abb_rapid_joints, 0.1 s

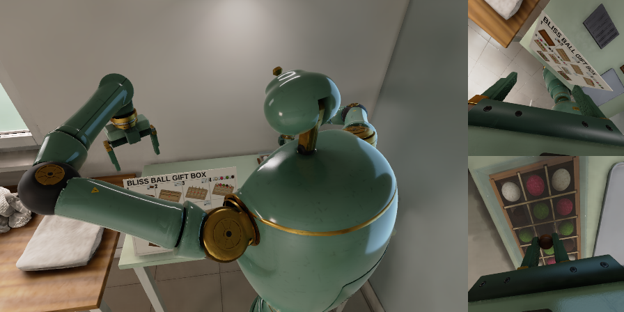R joints 75 63 -93 84 -120 82 116, 461 -434 76, 0 0 -100, -89 46 0, 25. L joints 137 51 -112 101 159 -121 88, 425 277 433, 0 0 -100, 0 -100 0, 110. Torso joints 416. Base. Camera -240 399 891, 65 -46 -61, -60 -80 -3
T_ROB_R: MoveAbsJ [74.8,63.1,-93.2,83.6,-120.3,81.8,115.7], vmax, fine, tool0;
T_ROB_R: g_MoveTo 24.9;
T_ROB_L: MoveAbsJ [137.1,50.7,-111.9,100.6,159.4,-120.7,88.0], vmax, fine, tool0;
T_ROB_L: g_MoveTo 110.0;
Set_torso [416.0];
Set_base [0.0,0.0,0.0];

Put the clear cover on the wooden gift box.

T_ROB_R: MoveAbsJ [74.6,63.0,-93.2,83.6,-120.4,81.7,115.9], vmax, fine, tool0;
T_ROB_R: g_MoveTo 15.2;
Set_base [-0.1,-0.2,0.0];
